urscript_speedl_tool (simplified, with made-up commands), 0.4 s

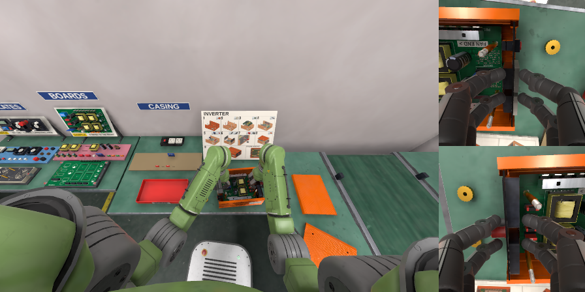R 198 707 316, 0 100 0, -100 0 -8, 26, tips 18 -21 147, 18 21 147, -18 21 147, -18 -21 147. L -4 698 302, 0 100 0, -100 0 -8, 16, tips 18 16 147, 18 -16 147, -18 -16 147, -18 16 147. Base. Head 7 52. Camera 1598, 0 79 62, 100 0 0

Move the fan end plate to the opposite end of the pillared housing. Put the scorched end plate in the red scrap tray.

right: speedl(in_tool([0.000, 0.000, 0.000, 0.00, 0.00, 0.00]), a=5)
right: rq_move(226)
right: set_thumb([0.000, 0.017, 0.000])
right: set_index([0.000, -0.017, -0.001])
right: set_middle([0.000, -0.017, 0.000])
right: set_ring([0.000, 0.017, 0.000])
left: speedl(in_tool([0.000, 0.000, 0.000, 0.00, 0.00, 0.00]), a=5)
left: rq_move(246)
left: set_thumb([0.000, -0.016, 0.000])
left: set_index([0.000, 0.016, 0.000])
left: set_middle([0.000, 0.015, 0.000])
left: set_ring([0.000, -0.016, -0.001])
set_base([0.000, 0.000, 0.000])
set_head([0.00, 0.00])
